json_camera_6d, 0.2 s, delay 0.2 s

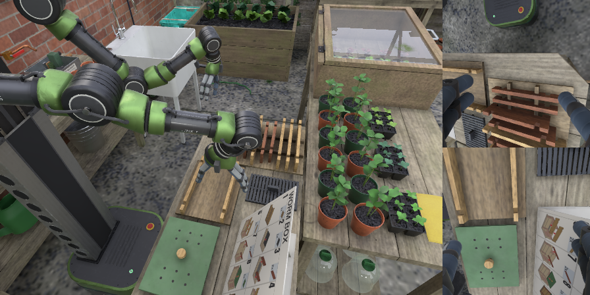R 2 107 810, 5 70 71, 98 12 -18, 126, tips 0 -75 146, 12 74 147, -12 74 147. L -50 -234 1156, -14 90 41, 36 -34 87, 100, tips 0 59 146, 12 -58 147, -12 -58 147. Base. Camera 864, -4 -70 -71
{"right": {"position": [0.002, 0.107, 0.810], "rotation": [0.205, -0.706, 0.678, 0.978, 0.116, -0.175], "gripper": 0.126, "thumb": [0.000, -0.075, 0.146], "index": [0.012, 0.074, 0.147], "middle": [-0.012, 0.074, 0.147]}, "left": {"position": [-0.050, -0.234, 1.156], "rotation": [-0.923, -0.272, 0.273, 0.358, -0.340, 0.870], "gripper": 0.100, "thumb": [0.000, 0.059, 0.146], "index": [0.012, -0.058, 0.147], "middle": [-0.012, -0.058, 0.147]}, "base": [0.000, 0.000, 0.000]}

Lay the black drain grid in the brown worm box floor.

{"right": {"position": [0.008, 0.105, 0.816], "rotation": [0.205, -0.701, 0.683, 0.978, 0.119, -0.172], "gripper": 0.126, "thumb": [0.000, -0.075, 0.146], "index": [0.012, 0.074, 0.147], "middle": [-0.012, 0.074, 0.147]}, "left": {"position": [-0.045, -0.235, 1.163], "rotation": [-0.922, -0.275, 0.271, 0.356, -0.335, 0.872], "gripper": 0.100, "thumb": [0.000, 0.060, 0.145], "index": [0.012, -0.058, 0.147], "middle": [-0.012, -0.058, 0.147]}, "base": [0.058, 0.075, -0.021]}
